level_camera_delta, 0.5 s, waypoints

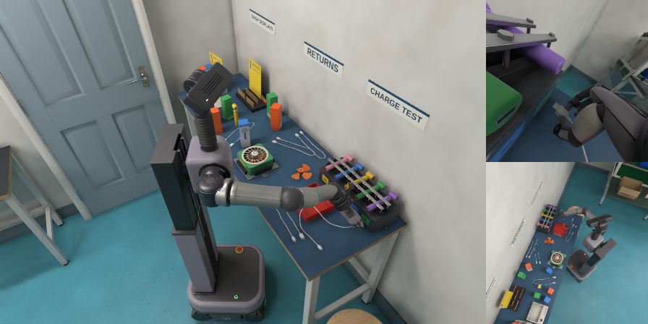R 391 1222 862, 33 93 13, 42 -2 -91, 5, tips 15 26 91, 15 50 92, 5 38 53, -8 36 47. Base. Camera 1260, -6 69 73, 100 9 0

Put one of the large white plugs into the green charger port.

R510505505500500500495t501512495i502489494m500500500r500500500 B500500500
